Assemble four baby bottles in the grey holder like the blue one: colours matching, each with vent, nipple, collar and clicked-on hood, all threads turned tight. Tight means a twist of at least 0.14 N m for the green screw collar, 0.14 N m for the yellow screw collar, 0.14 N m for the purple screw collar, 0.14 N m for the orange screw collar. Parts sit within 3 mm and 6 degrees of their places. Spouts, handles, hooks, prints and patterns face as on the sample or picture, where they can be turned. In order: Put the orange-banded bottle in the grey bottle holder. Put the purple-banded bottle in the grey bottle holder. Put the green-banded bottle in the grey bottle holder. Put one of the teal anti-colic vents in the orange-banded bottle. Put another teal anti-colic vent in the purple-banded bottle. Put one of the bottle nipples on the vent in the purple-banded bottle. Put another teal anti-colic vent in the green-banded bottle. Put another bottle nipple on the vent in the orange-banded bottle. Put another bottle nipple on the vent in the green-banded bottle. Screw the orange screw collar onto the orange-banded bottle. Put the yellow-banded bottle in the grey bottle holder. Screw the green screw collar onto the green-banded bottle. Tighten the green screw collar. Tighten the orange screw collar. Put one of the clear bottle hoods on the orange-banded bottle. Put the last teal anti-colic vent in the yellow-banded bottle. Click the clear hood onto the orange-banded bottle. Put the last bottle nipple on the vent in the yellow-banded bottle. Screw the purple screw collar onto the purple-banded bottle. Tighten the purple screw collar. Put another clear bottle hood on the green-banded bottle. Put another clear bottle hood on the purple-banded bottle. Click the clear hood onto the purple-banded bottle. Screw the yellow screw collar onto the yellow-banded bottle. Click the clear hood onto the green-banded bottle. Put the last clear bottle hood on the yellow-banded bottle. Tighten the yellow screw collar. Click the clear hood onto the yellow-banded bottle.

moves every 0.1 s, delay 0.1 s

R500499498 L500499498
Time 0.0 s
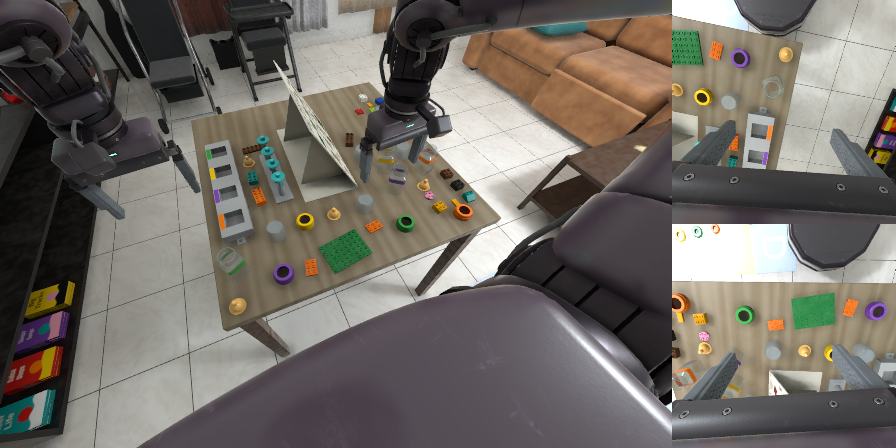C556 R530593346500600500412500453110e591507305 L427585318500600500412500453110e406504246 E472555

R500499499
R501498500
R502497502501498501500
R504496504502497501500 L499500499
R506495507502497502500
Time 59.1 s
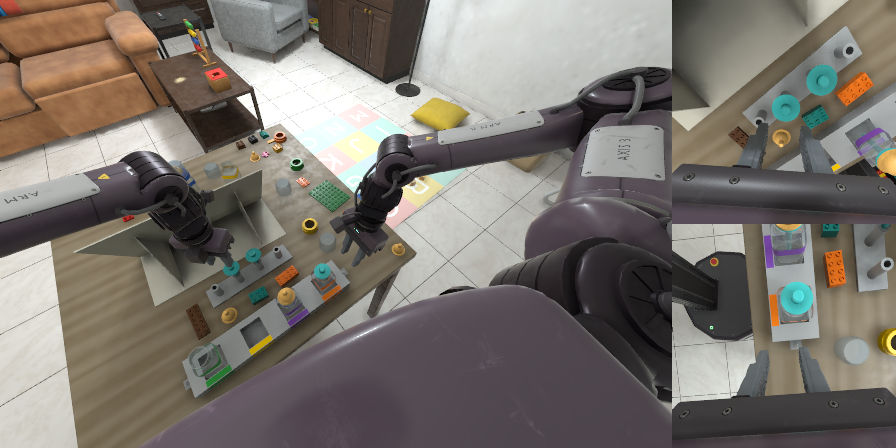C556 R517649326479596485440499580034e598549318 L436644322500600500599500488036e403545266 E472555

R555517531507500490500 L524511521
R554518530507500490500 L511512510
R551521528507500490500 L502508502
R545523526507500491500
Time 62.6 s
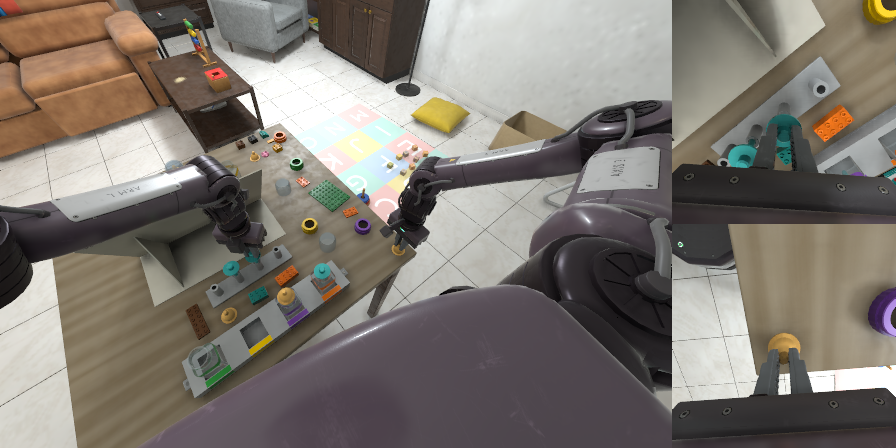C556 R552674346500600500440500580011e600555316 L444657330500600500599500488015e413553272 E472555

R499479499 L499478499
R494464496 L499460497
R487454491 L499448493e492469493
R474454485 L495447480e484466485
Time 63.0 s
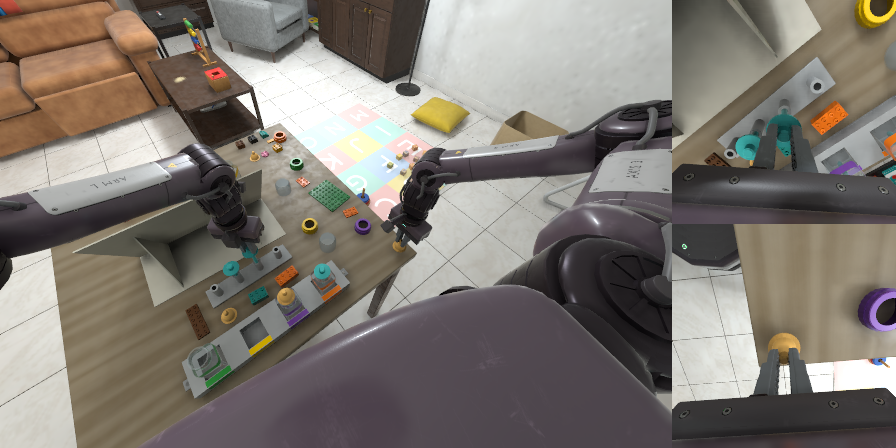C556 R550663345500600500440500580011e604552312 L444645330500600500599500488015e409544270 E472555

R462461479 L491455464e476467476
R453470475 L486470451e471471468
R449477473 L484483443
R449480473 L484490439
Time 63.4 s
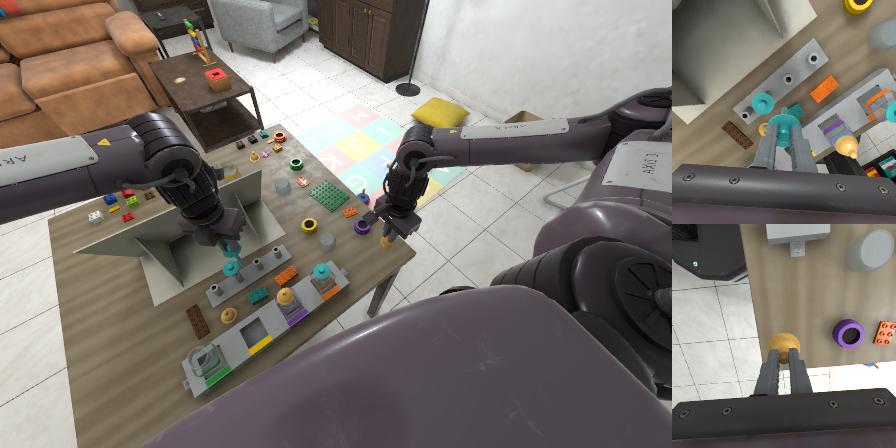C556 R533648337500600500440500580011e596549319 L439628314500600500599500488015e396532256 E472555

R449480473 L484492438
R449480472 L485493437e475489453
R449481472e449487523 L485494438e480487451
R450485473500500501500e444481519 L485497439e481497449
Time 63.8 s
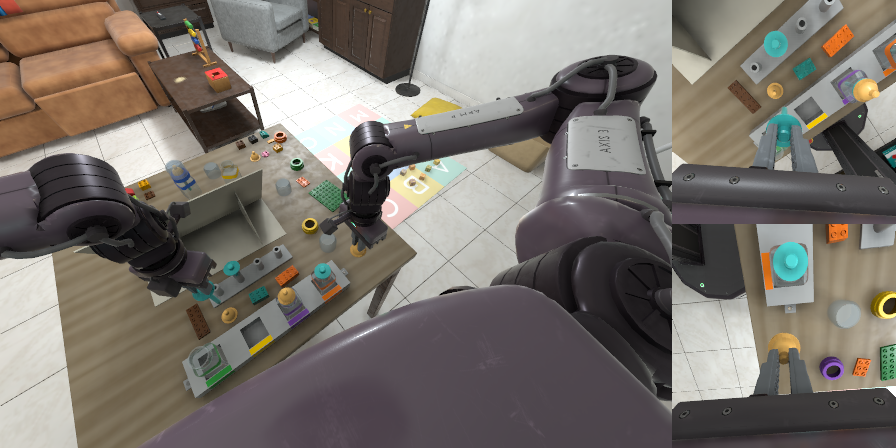C556 R511639325500600500440500580011e577544330 L433624287500600500599500488015e385527234 E472555

R454491475e446484513 L486503444e482507451
R468501483 L490510461
R483508491 L496513480
R495507498 L500508493
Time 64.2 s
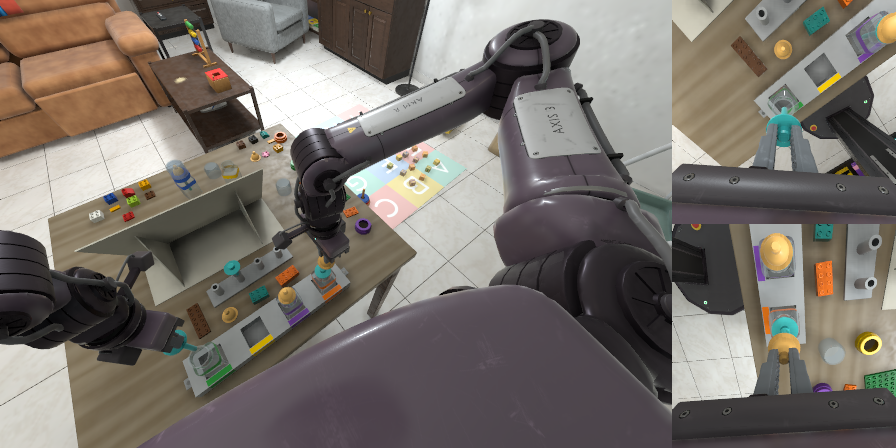C556 R495637317500600500440500580011e560541336 L428627268500600500599500488015e380531220 E472555

R501503500
L502500499
hold
hold
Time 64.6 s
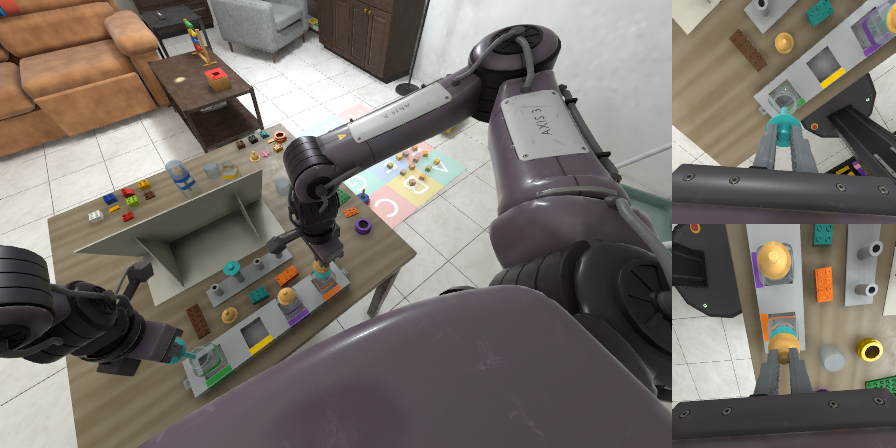C556 R493639316500600500440500580011e559542335 L428629266500600500599500488015e379532219 E472555

hold
R502500500
L501499500
hold
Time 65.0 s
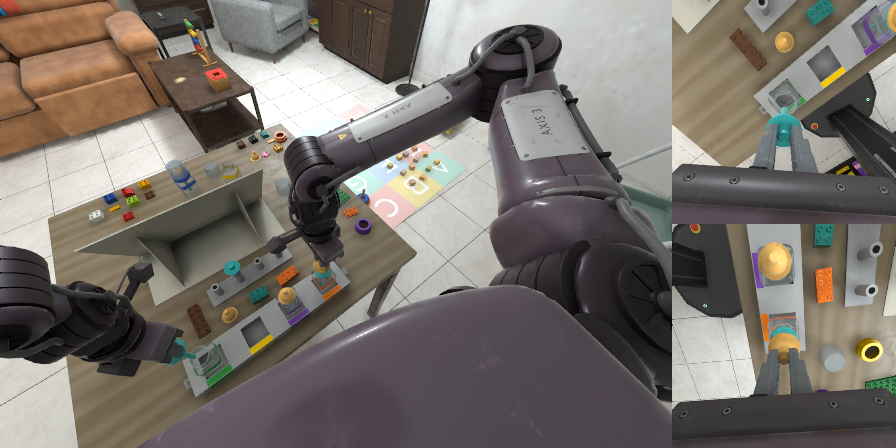C556 R494639316500600500440500580011e560542335 L428629266500600500599500488015e379532219 E472555

hold
hold
R501504499 L501507500
R501508499 L501516501
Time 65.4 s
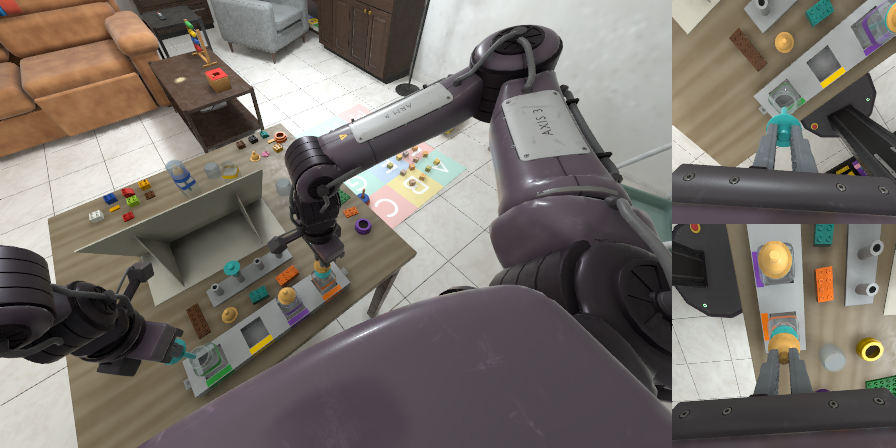C556 R494640316500600500440500580011e559542335 L428630267500600500599500488015e379532220 E472555

R501513499 L501528501
R500515500 L501536500
R500513499 L501539499e498528512
R500509499 L501536499
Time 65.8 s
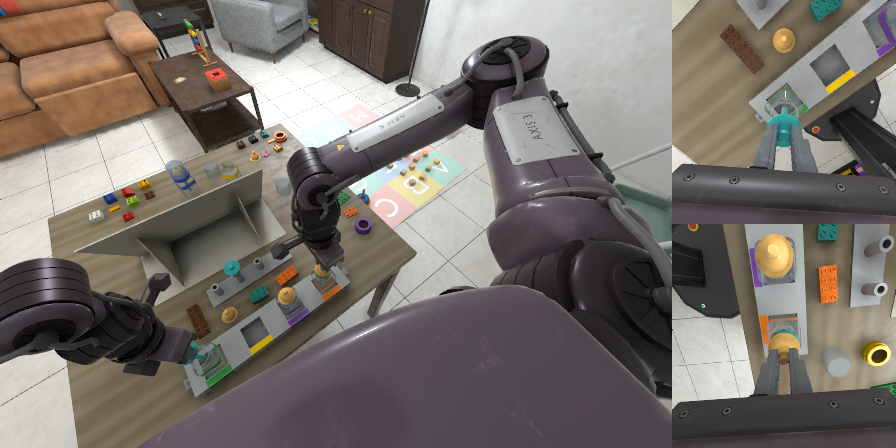C556 R494646316500600500440500580011e558545335 L428645267500600499599500488015e378541225 E472555

L501526498
R501500499500500500519 L500514499501500500517
L501506499
L501501499500500500500
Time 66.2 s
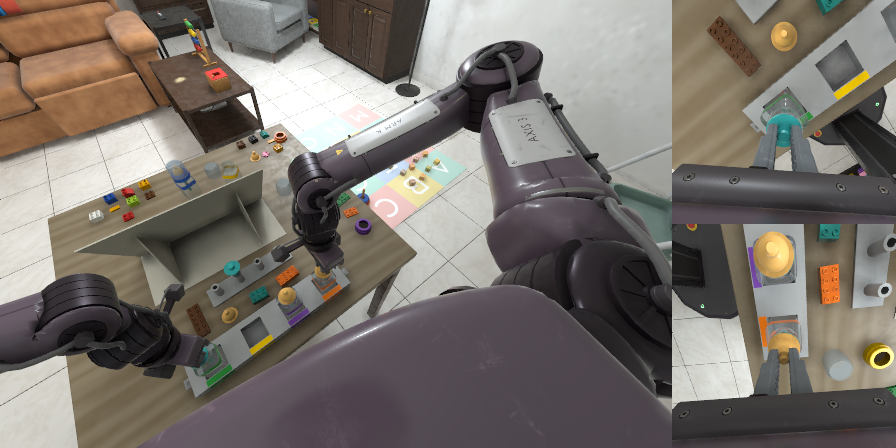C556 R494647316500600500440500580011e558546336 L428653267500600500599500488015e378546227 E472555

hold
hold
hold
hold
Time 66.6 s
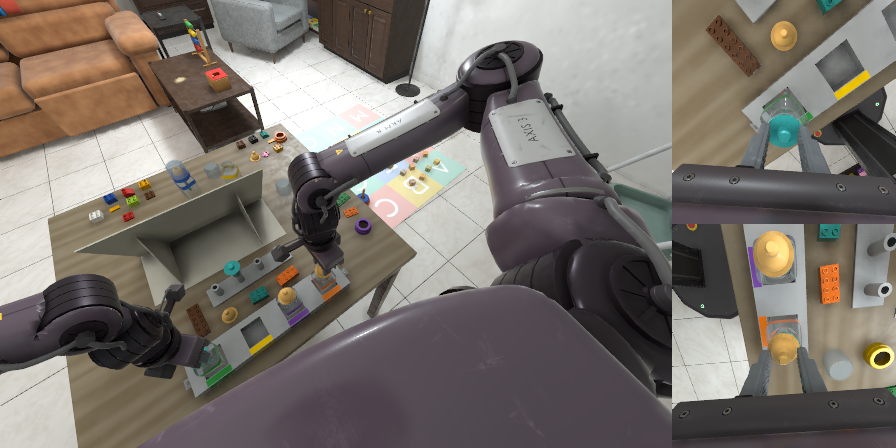C556 R494647316500600500440500580030e558546336 L428653267500600500599500488032e378546227 E472555

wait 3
L502499501
hold
hold
R501500499
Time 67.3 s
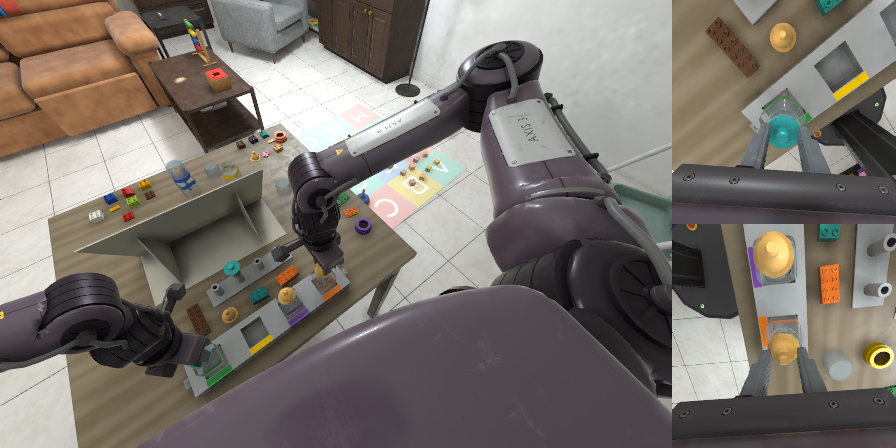C556 R494647316500600500440500580030e558546336 L428653267500600500599500488032e378546228 E472555

hold
R501499499500501500500 L501498499
R501494499500506500500 L501491499500497500500
R501489499500512500540 L501483501500495500503
R505482498500521500540 L505476511500492500500
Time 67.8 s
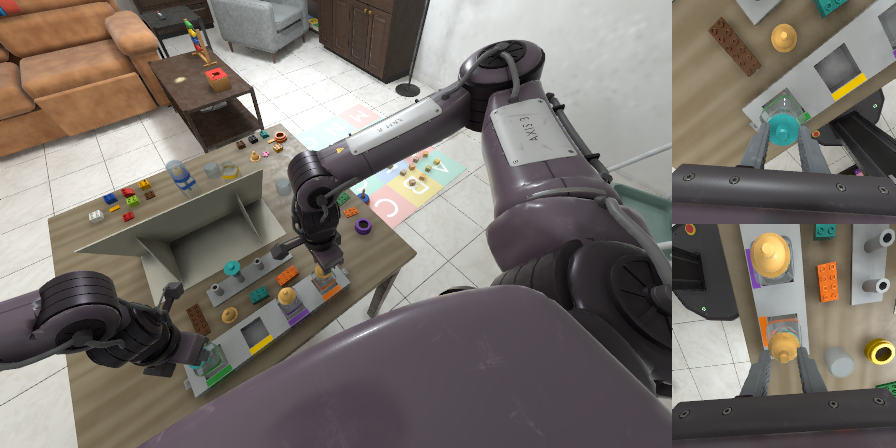C556 R494645316500600500448500585030e559545335 L429649267500600500600500492032e378544227 E472555

R511479497500530500540 L510473525500488500500
R520487496500535500540 L516480539500485500500
R528499495500537500527e526503495 L520490550500484500500e522493548
R532508494500538500500e529507493 L522496555500484500500
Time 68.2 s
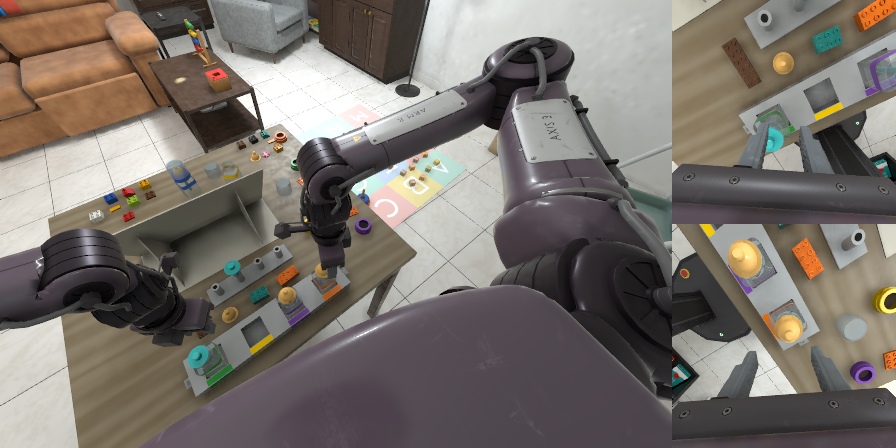C556 R502639315500600500496500600074e568545334 L434641284500600500599500513035e384540241 E472555

R531511494500537500500e529510492 L522499556500484501500
R530512493500536500500e527509491 L521504552500484500500
R527513492500534500500 L518509546501486500500
R519510494500526500500 L511513530501491500500
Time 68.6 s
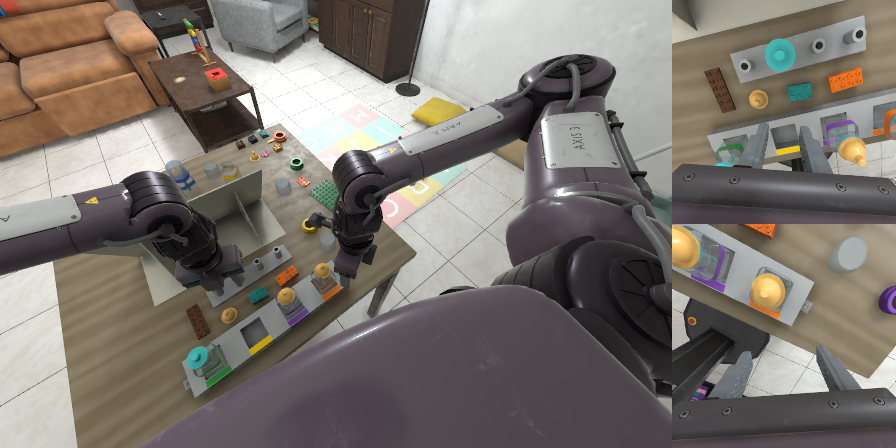C556 R514645312499600500549500587074e580549329 L443643307500600499593500536035e396543259 E472555

R512506496500516500500 L505515514
R505502497501507500500 L500509504
L499503499501500500500
R499499498500500499500 L499500498
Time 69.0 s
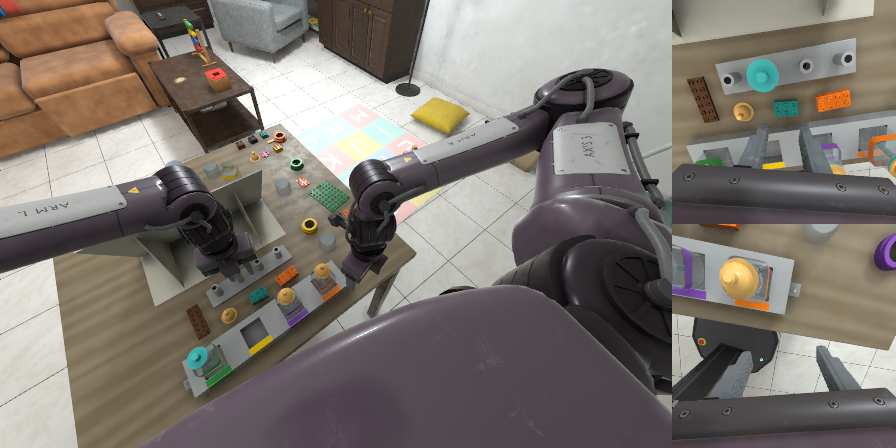C556 R518647311499600501561500579074e584551327 L445647311500600500592500539035e399546262 E472555

R500499499
hold
hold
hold
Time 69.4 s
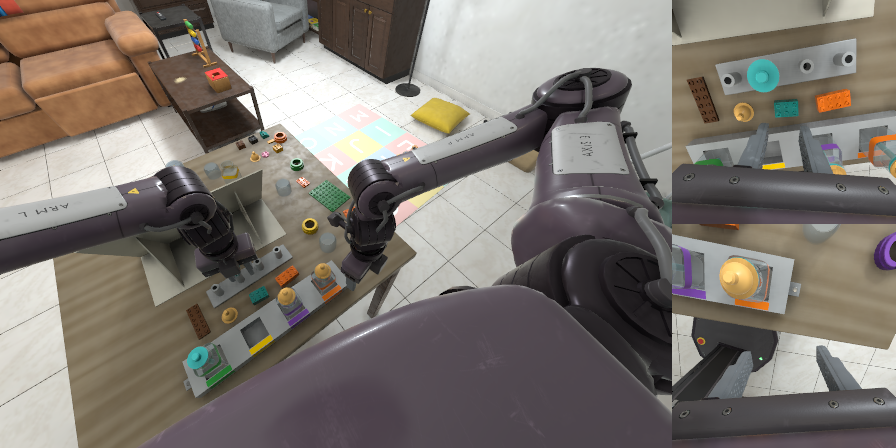C556 R518647311500600500561500579074e583551328 L445647311500600500592500539035e399546262 E472555

L499499498
hold
L499500498
L499500498
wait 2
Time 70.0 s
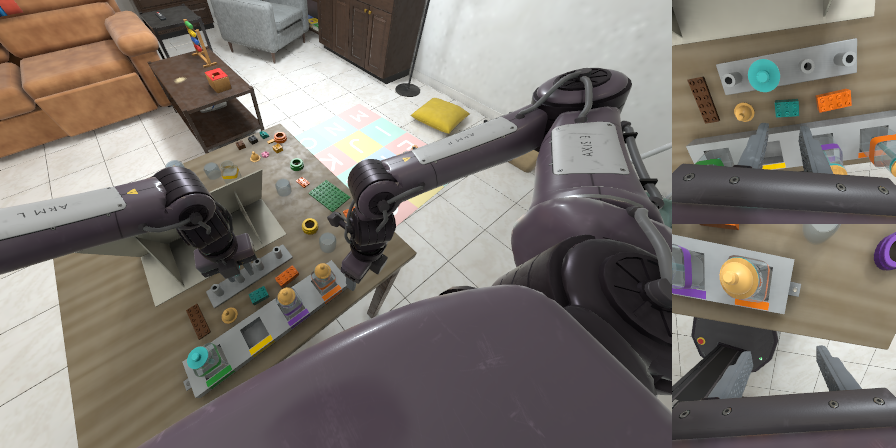C556 R518647311500600500561500579074e584551328 L444647311500600500592500539035e399546262 E472555

B500499500
B500495500
B501490500
B502485499
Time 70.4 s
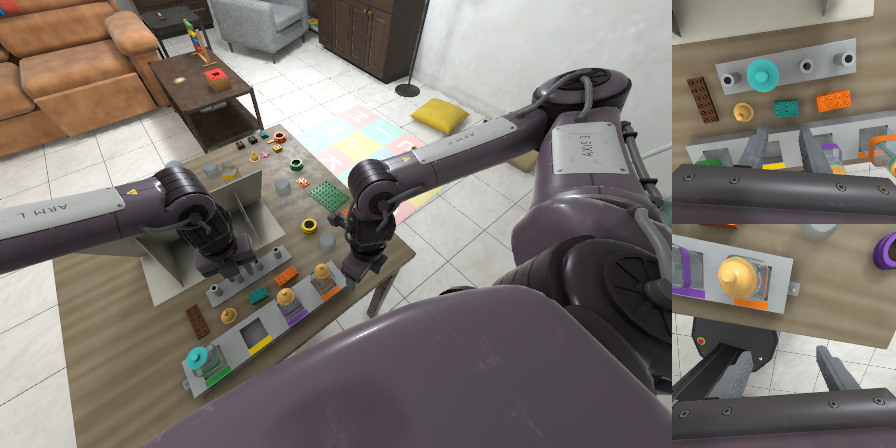C556 R518647311500600500561500579074e584551328 L445647311500600500592500539035e400546263 E472555

L502499500 B502480499
B502475499
B502470499
B503466498
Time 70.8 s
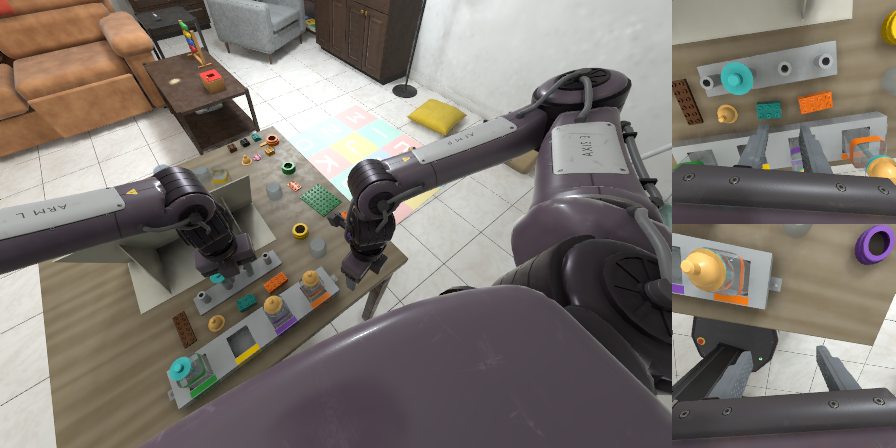C556 R518647311500600500561500579074e584551328 L445647311500600500592500539035e399546262 E472555

B503462498
B504458498
B504454498
B505451498
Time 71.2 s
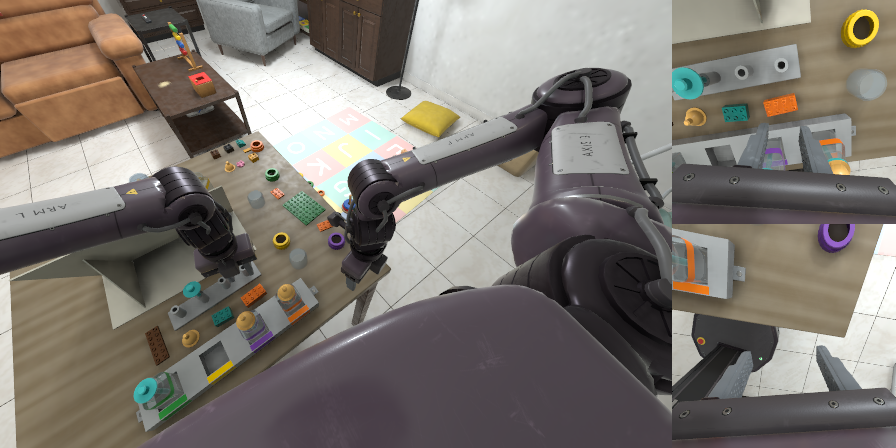C556 R518647311500600500561500579074e584551328 L445647311500600500592500539035e399546262 E472555

B505448498
B505445498
B505442498
B505440497
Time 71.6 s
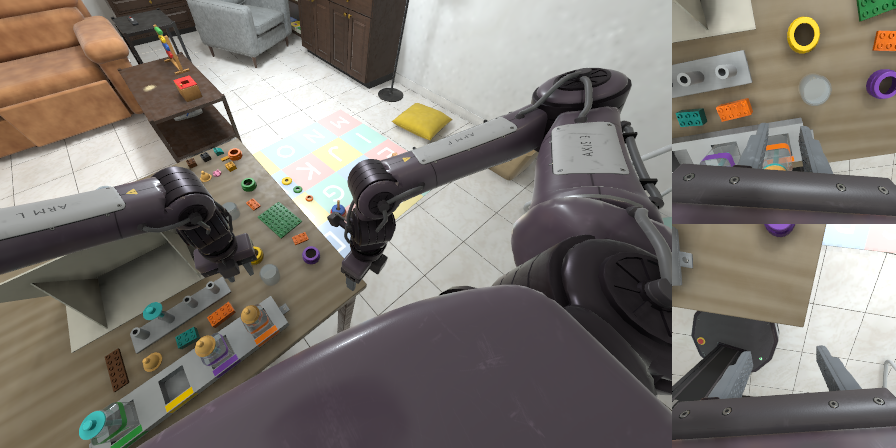C556 R518647311500600500561500579074e584551328 L445647311500600500592500539035e399546262 E472555

B505439497
B505438497
B506436498
B506436498
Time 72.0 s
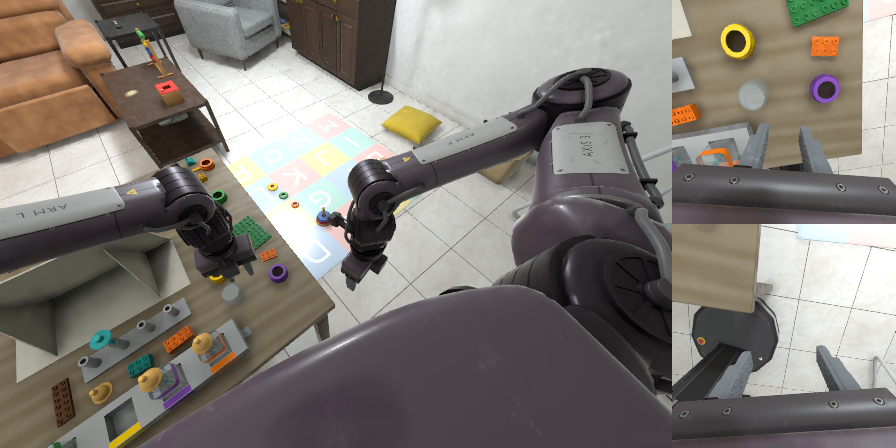C556 R518647311500600500561500579074e584551328 L444647311500600500592500539035e399546262 E472555

B506436497
B505436497
B505437497
B505438497
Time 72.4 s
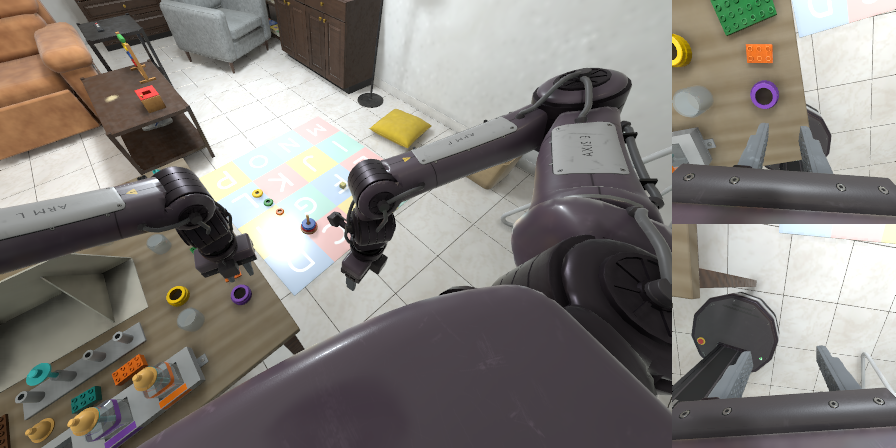C556 R518647311500600500561500579074e583551328 L444647310500600500592500539035e399546262 E472555

B505440497
B505442498
B505444498
B505446498
